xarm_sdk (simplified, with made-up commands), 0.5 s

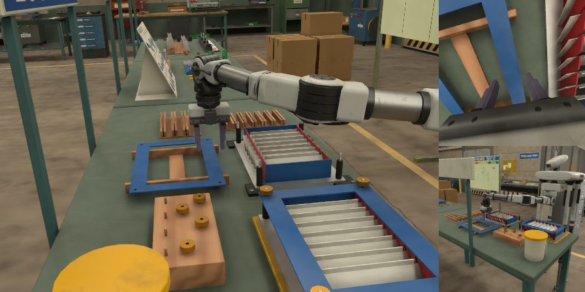R 792 -373 72, 0 0 -100, -100 0 0, 56. Base. Camera 897 719 488, -11 -93 -36, -99 13 -3
arm.set_servo_cartesian([792.1, -372.9, 71.7, -179.9, 0.1, -90.3])
arm.set_gripper_position(437)
base.move(0.0, 0.0, 0.0)

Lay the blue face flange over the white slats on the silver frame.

arm.set_servo_cartesian([792.1, -373.1, 35.2, -179.9, 0.0, -90.2])
base.move(0.0, -0.1, 0.0)
